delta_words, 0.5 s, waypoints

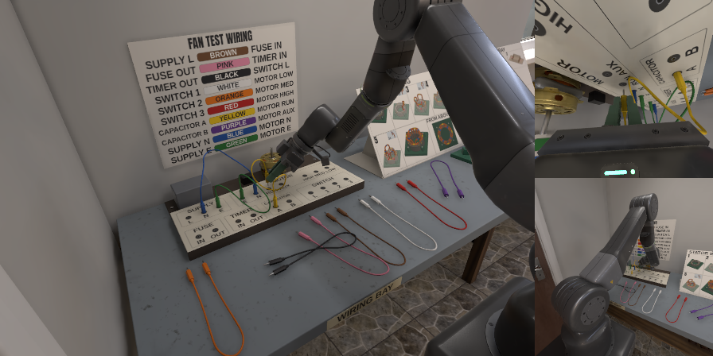R -27 441 785, -69 72 2, -3 0 -100, 11. Base. Camera 1335, -4 49 87, 100 9 0

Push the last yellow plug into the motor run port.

R right 2 down 12 tipaway 1 tipleft 2 close 11 B500500500
